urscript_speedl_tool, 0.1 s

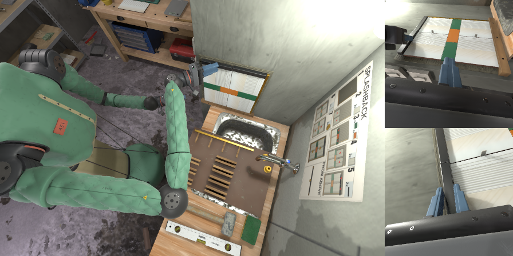R 40 647 556, 94 1 34, -1 100 0, 21. L -142 858 538, 98 -17 5, 16 97 18, 0. Base. Camera 1053, -10 93 37, 99 10 0

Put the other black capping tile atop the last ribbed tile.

speedl(in_tool([-0.024, -0.008, 0.012, 0.00, 0.00, 0.00]), a=5) # right
rq_move(255) # right
speedl(in_tool([0.005, -0.004, -0.002, 0.00, 0.00, 0.00]), a=5) # left
rq_move(255) # left
set_base([0.000, 0.000, 0.00])
